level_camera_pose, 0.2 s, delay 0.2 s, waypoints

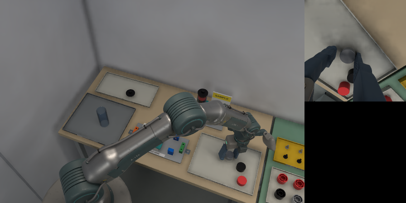R 350 1239 636, -1 100 0, 99 1 13, 51. Base. Camera 1261, -2 79 61, 100 2 0
R587810409499600500599501513051 B500500500

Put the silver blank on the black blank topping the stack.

R587810409499600500599501514006 B501501500
